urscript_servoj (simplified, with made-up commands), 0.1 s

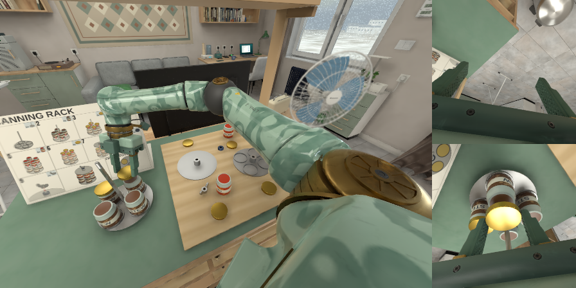R joints 107 29 -99 72 144 -95 -47, 583 -133 125, -14 31 -94, -91 -42 0, 54. L joints 90 64 -36 127 153 -153 120, 443 315 309, 43 -1 -90, -1 100 -1, 110. Torso joints 245. Base. Head -52 39. Camera 160 -67 490, 48 -61 -63, -78 -62 0
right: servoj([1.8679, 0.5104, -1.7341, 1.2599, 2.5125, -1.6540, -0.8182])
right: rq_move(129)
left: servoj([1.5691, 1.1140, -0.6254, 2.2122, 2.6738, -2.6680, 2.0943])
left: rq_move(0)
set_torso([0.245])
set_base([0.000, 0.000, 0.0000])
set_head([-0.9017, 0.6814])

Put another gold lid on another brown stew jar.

right: servoj([1.8420, 0.5079, -1.7318, 1.2544, 2.4880, -1.6340, -0.8321])
right: rq_move(157)
